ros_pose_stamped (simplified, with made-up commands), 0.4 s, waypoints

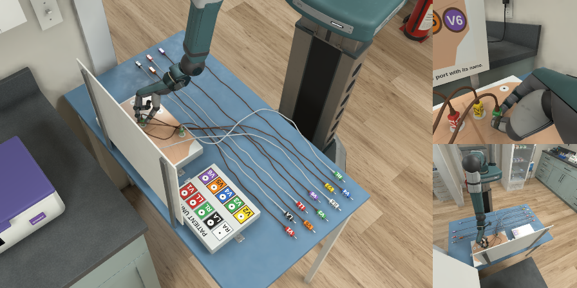R 648 -232 57, 62 25 -74, 42 -90 6, 1, tips 16 36 123, 16 60 125, 7 45 63. Base. Camera 1148 493 1199, -42 -36 -83, -66 76 1
pose: {position: {x: 0.6482, y: -0.2323, z: 0.0567}, orientation: {x: -0.909, y: -0.214, z: -0.354, w: 0.052}}
gripper: {position: 0.0012}
thumb: {thumb_x: 0.0162, thumb_y: 0.0363, thumb_z: 0.1233}
index: {index_x: 0.0156, index_y: 0.0600, index_z: 0.1251}
middle: {middle_x: 0.0070, middle_y: 0.0449, middle_z: 0.0625}
base: {forward: 0.0000, left: 0.0000, turn_left: 0.000}

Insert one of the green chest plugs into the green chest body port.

pose: {position: {x: 0.6419, y: -0.2340, z: 0.0676}, orientation: {x: -0.910, y: -0.210, z: -0.354, w: 0.050}}
gripper: {position: 0.0054}
thumb: {thumb_x: 0.0163, thumb_y: 0.0327, thumb_z: 0.1232}
index: {index_x: 0.0158, index_y: 0.0616, index_z: 0.1248}
middle: {middle_x: 0.0069, middle_y: 0.0444, middle_z: 0.0632}
